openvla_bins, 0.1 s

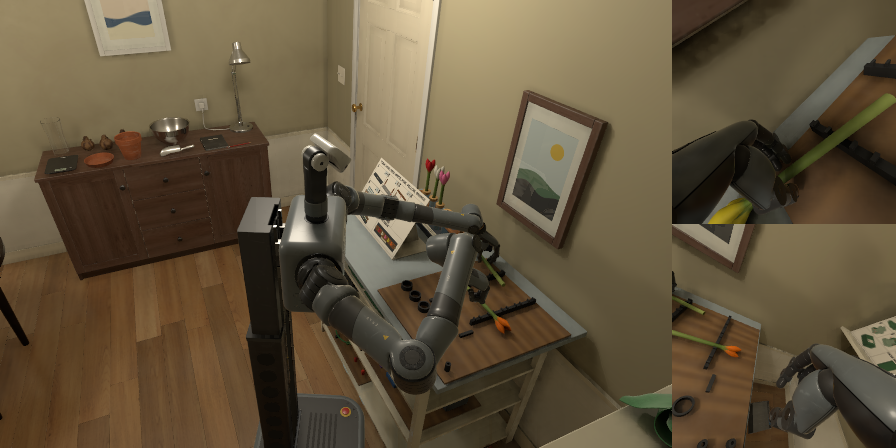R 380 216 1271, -1 82 57, 100 4 -3, 15, tips 17 25 123, 25 68 125, 6 44 75, -13 40 67. L 618 148 1837, -10 89 45, -99 -3 -15, 27, tips 17 -25 123, 25 -69 125, 6 -69 125, -13 -40 67. Base. Camera 1186, 0 -83 -56

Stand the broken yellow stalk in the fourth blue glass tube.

128 128 128 128 128 128 38 128 128 128 128 128 128 128 128 128 128 128 128 128 128 128 128 128 128 51 128 126 128 127 130 128 128 130 128 128 128 128 128 128 128
